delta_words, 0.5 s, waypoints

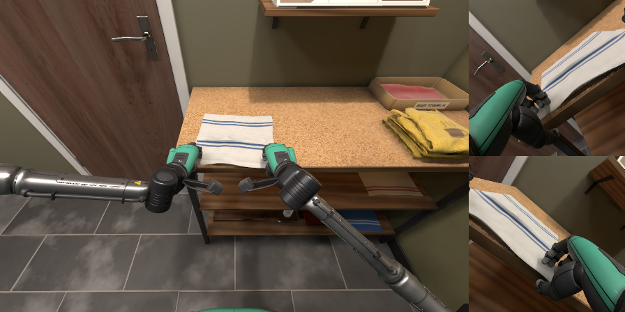R 102 450 376, -1 91 41, -6 -41 91, 31, tips 15 25 125, 21 69 126, 4 72 126, -13 63 122, -27 71 109. L -115 454 378, 2 90 43, -7 43 -90, 48, tips 15 -16 125, 21 -77 125, 4 -79 125, -12 -74 122, -28 -90 109. Base. Head 0 38. Camera 1256, 0 74 68, 100 0 0

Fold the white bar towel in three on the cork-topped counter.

R up 2 near 8 tipnear 1 close 20t500510500i500488500m500489500r500488499l500489500 L up 4 near 8 tipnear 1 close 16t500492500i500510500m500509500r500510499l500501500 B500500500
